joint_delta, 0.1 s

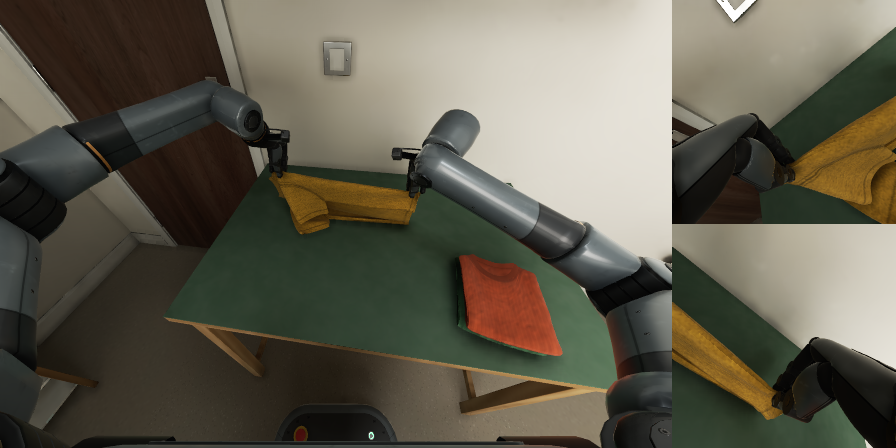R joints 47 57 -38 113 43 -88 61, 625 -207 153, 0 -1 -100, 99 -16 0, 0, tips 17 32 123, 23 47 124, 6 46 124, -13 48 121. L joints 82 60 -71 74 -100 59 -154, 699 161 165, 0 1 -100, -99 16 0, 0, tips 16 -36 124, 24 -50 125, 6 -52 125, -13 -47 121. Torso joints 529. Base. Head 0 46. Camera 131 0 525, 70 0 -72, 0 -100 0

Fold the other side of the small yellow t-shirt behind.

R511493498481502503491500t503528489i499486494m500492496r500500500 L505482502468503500484500t505467485i499518492m500509495r500500500 B500500500 E499500
